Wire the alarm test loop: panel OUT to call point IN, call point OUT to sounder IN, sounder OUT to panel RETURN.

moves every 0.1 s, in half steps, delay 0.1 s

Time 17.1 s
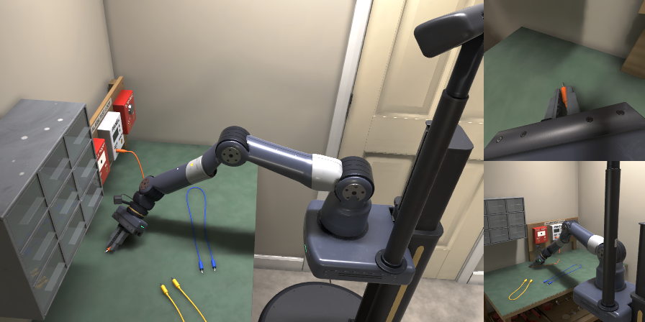C537 R403766478448561440425500566011e499676504

R506472501
R510446501
R514428500
R514432500
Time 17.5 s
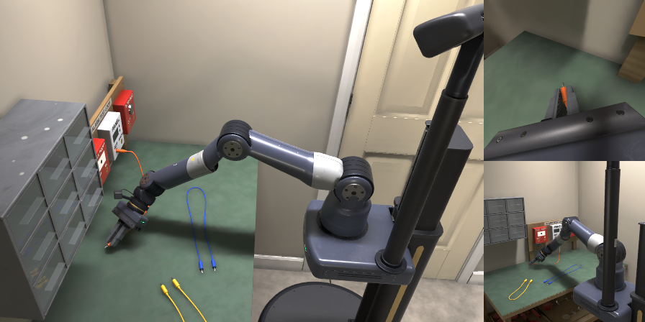C537 R405756479447561441425500567011e502667503

R512446500
R508466501
hold
hold
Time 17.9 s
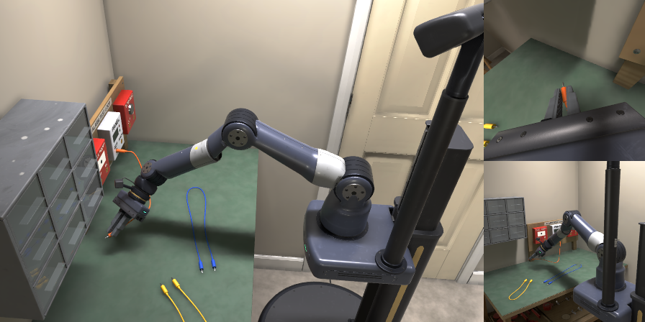C537 R406749479447561441425500566011e504661503

hold
hold
hold
B500496500
B500486500
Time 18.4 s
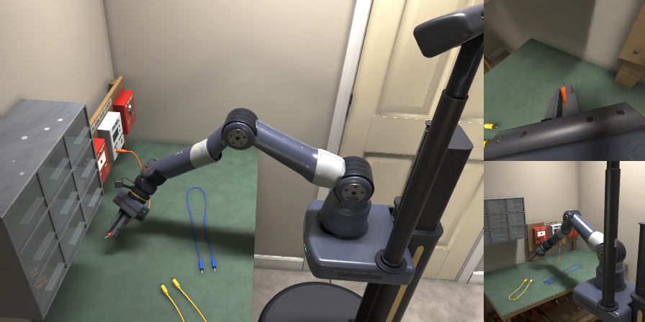C537 R406749479447561441425500566011e504661504

B499471500
B499457499
B498448499
B498444500
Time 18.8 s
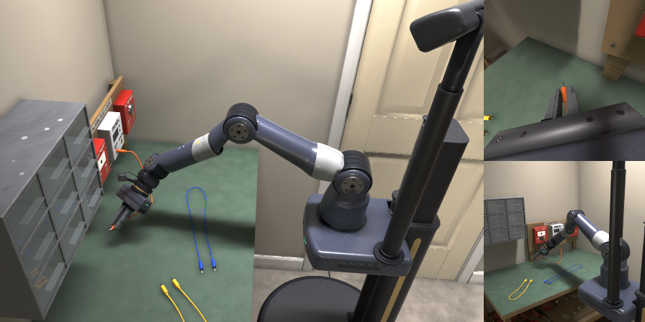C537 R407749493447561441425500567011e505661521

B498444500
B499449499
B499458499
B499470500
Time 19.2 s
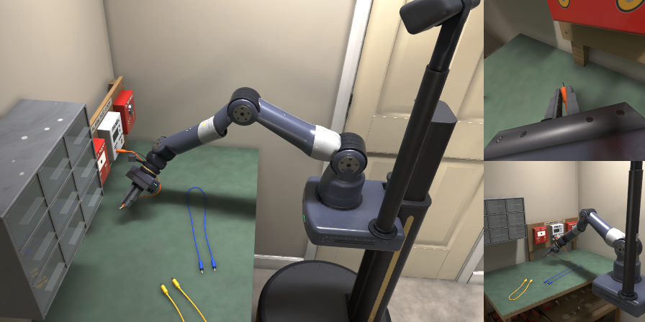C537 R409749517447561441425500567011e507661543

B499484500
hold
hold
hold
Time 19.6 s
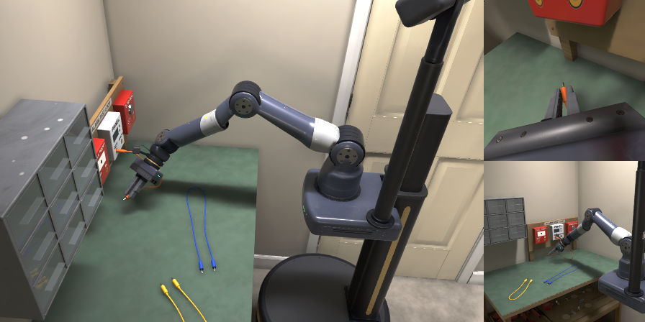C537 R410749522447561441425500567011e508661547

hold
hold
hold
R502498500
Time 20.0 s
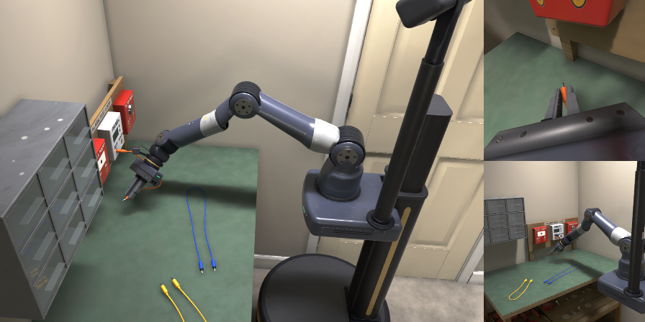C537 R410749522447561441426500567011e508661547

hold
R504492499498506502500
R504484499495512505500
R506474499495520507500
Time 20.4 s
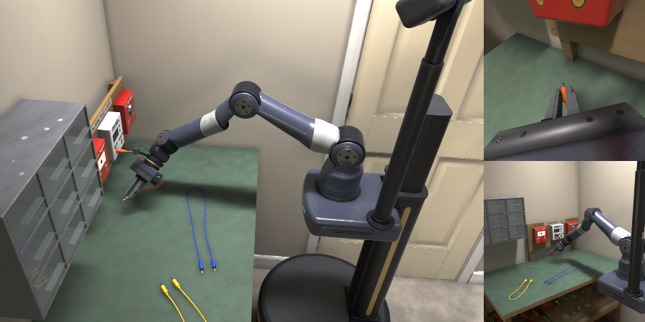C537 R410748522445560442428500569011e508659546

R508468499493528509500
R508462499495534509500
R508462501499538506500
R510460501503538504500
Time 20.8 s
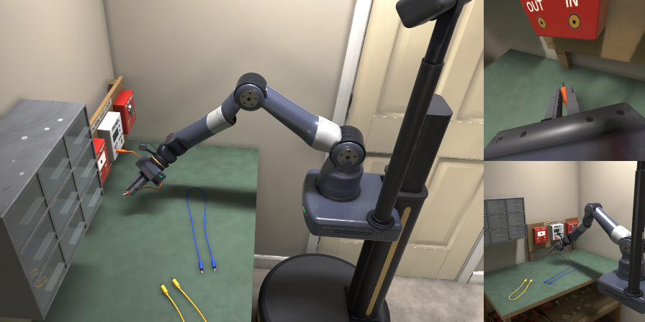C537 R411741522430554454445499583011e513648541

R510460501504538501500
R508458501504538499500
R508458501506538497500
R506464501503532493500
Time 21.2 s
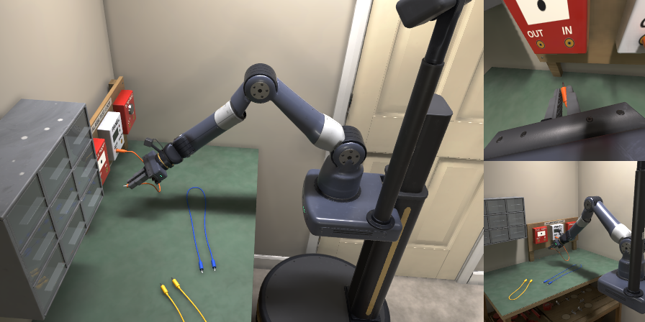C537 R412732522419554477470496595011e520638534

R506474499499520494500
R502480502499514496500
R502482502499512496500
R500482502499512496500
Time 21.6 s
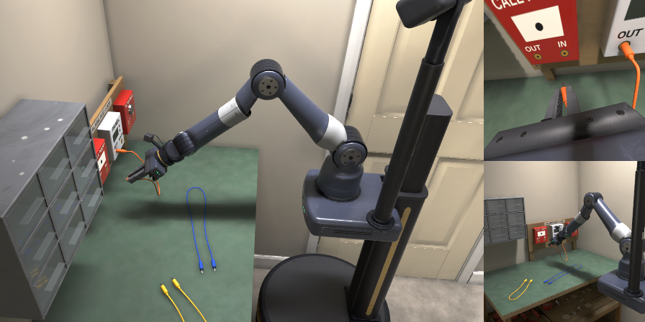C537 R413727522419558490485496599011e523634530

R500482502499512496500
R496476499497516494500
R488468500495524493500
R480472501495520495500
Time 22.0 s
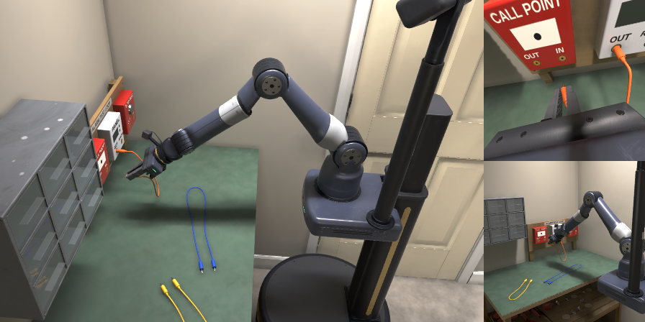C537 R412723522421561498496498600011e524633528

R474482502496512499500
R482492503498506502500
R494494501
hold
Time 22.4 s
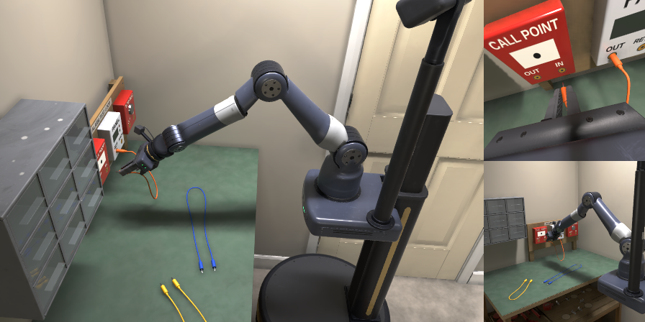C537 R408720522421562504505500600011e523634527

hold
hold
hold
hold
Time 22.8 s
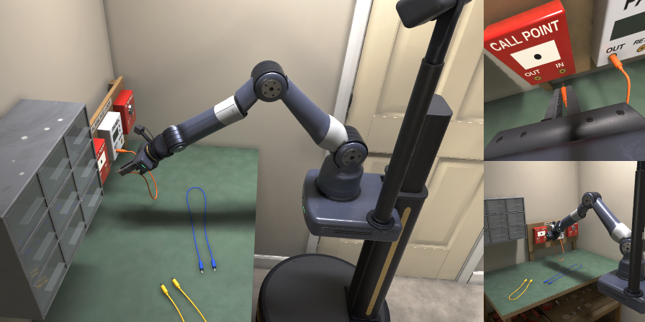C537 R408720522421562504505500600011e523634527

R493496505
R483496507
R481496507
R483496507
